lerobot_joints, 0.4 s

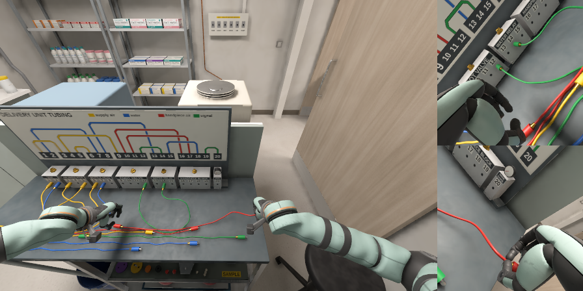R joints 29 45 -54 126 45 -99 96, 382 -137 74, 0 0 -100, 100 9 0, 0, tips 15 32 90, 16 45 92, 6 37 53. L joints 9 84 -41 118 46 -41 62, 370 372 59, -1 0 -100, -99 15 1, 6, tips 15 -25 91, 15 -52 92, 6 -36 62. Torso joints 359. Base. Head 0 38. Camera 93 1 641, 77 0 -64, 0 -100 0
{"right_j1.pos": 28.9, "right_j2.pos": 44.7, "right_j3.pos": -53.5, "right_j4.pos": 125.9, "right_j5.pos": 45.2, "right_j6.pos": -99.4, "right_j7.pos": 96.3, "right_grip.pos": 0, "right_thumb_x.pos": 14.9, "right_thumb_y.pos": 32.0, "right_thumb_z.pos": 90.2, "right_index_x.pos": 15.7, "right_index_y.pos": 45.1, "right_index_z.pos": 91.8, "right_middle_x.pos": 5.9, "right_middle_y.pos": 37.2, "right_middle_z.pos": 53.3, "left_j1.pos": 9.4, "left_j2.pos": 84.2, "left_j3.pos": -41.5, "left_j4.pos": 118.5, "left_j5.pos": 45.9, "left_j6.pos": -40.8, "left_j7.pos": 62.4, "left_grip.pos": 8, "left_thumb_x.pos": 14.9, "left_thumb_y.pos": -25.5, "left_thumb_z.pos": 90.8, "left_index_x.pos": 15.0, "left_index_y.pos": -52.3, "left_index_z.pos": 92.2, "left_middle_x.pos": 5.5, "left_middle_y.pos": -36.4, "left_middle_z.pos": 62.2, "t1.pos": 359.2, "forward.pos": 0.0, "left.pos": 0.0, "turn_left.pos": 0.0, "pan.pos": 0.0, "tilt.pos": 38.0}

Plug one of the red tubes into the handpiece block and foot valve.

{"right_j1.pos": 28.9, "right_j2.pos": 44.7, "right_j3.pos": -53.5, "right_j4.pos": 125.9, "right_j5.pos": 45.2, "right_j6.pos": -99.5, "right_j7.pos": 96.3, "right_grip.pos": 0, "right_thumb_x.pos": 15.7, "right_thumb_y.pos": 37.0, "right_thumb_z.pos": 87.6, "right_index_x.pos": 16.6, "right_index_y.pos": 39.7, "right_index_z.pos": 88.8, "right_middle_x.pos": 5.8, "right_middle_y.pos": 37.2, "right_middle_z.pos": 53.2, "left_j1.pos": 9.8, "left_j2.pos": 86.7, "left_j3.pos": -43.3, "left_j4.pos": 114.5, "left_j5.pos": 48.2, "left_j6.pos": -33.0, "left_j7.pos": 55.3, "left_grip.pos": 8, "left_thumb_x.pos": 14.8, "left_thumb_y.pos": -25.0, "left_thumb_z.pos": 90.4, "left_index_x.pos": 15.2, "left_index_y.pos": -52.9, "left_index_z.pos": 91.3, "left_middle_x.pos": 5.5, "left_middle_y.pos": -36.9, "left_middle_z.pos": 61.5, "t1.pos": 359.2, "forward.pos": 0.0, "left.pos": -0.1, "turn_left.pos": 0.0, "pan.pos": 0.0, "tilt.pos": 37.8}
